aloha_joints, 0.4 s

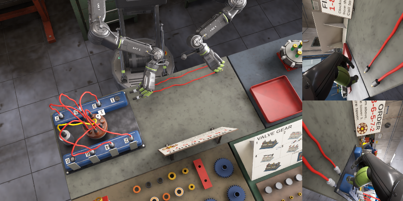R joints 90 5 -112 82 41 -91 59, 572 -65 69, 15 -68 -71, 98 22 0, 15, tips 15 25 125, 15 67 125, 6 43 74, -10 40 66, -21 39 59. L joints 74 56 -92 113 27 -104 56, 467 380 71, -17 66 -73, -97 -24 1, 13, tips 15 -27 124, 15 -67 125, 6 -43 74, -10 -41 66, -21 -39 60. Torso joints 438. Base. Camera 1216 -87 1458, -39 5 -92, 12 99 0
[1.294, 0.976, -1.600, 1.979, 0.466, -1.807, 0.975, 0.13, 0.015, -0.027, 0.124, 0.015, -0.067, 0.125, 0.006, -0.043, 0.074, -0.010, -0.041, 0.066, -0.021, -0.039, 0.060, 1.565, 0.084, -1.949, 1.432, 0.713, -1.586, 1.029, 0.16, 0.015, 0.025, 0.125, 0.015, 0.067, 0.125, 0.006, 0.043, 0.074, -0.010, 0.040, 0.066, -0.021, 0.039, 0.059, 0.438, 0.000, 0.000, 0.000]

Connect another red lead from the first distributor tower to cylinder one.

[1.271, 0.957, -1.640, 1.950, 0.425, -1.799, 0.997, 0.13, 0.015, -0.027, 0.124, 0.015, -0.067, 0.125, 0.006, -0.044, 0.073, -0.010, -0.041, 0.065, -0.022, -0.040, 0.059, 1.531, 0.064, -1.976, 1.399, 0.680, -1.581, 1.040, 0.15, 0.015, 0.025, 0.125, 0.015, 0.067, 0.125, 0.006, 0.043, 0.075, -0.010, 0.040, 0.066, -0.021, 0.039, 0.059, 0.442, 0.000, 0.000, 0.000]
